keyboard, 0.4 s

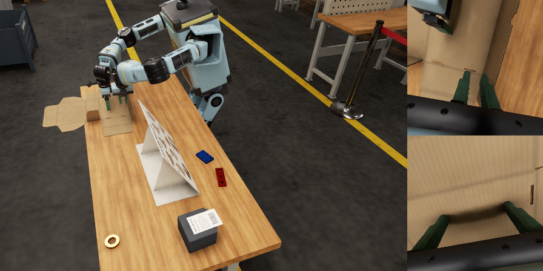R -548 996 1561, -1 100 0, -33 0 94, 103. L -421 912 1457, -11 97 21, 94 3 34, 19. Base. Camera 1810, 2 62 79, 100 -3 0

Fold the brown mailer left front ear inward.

L> d81 f5 s8 k6 q1 j2 x19
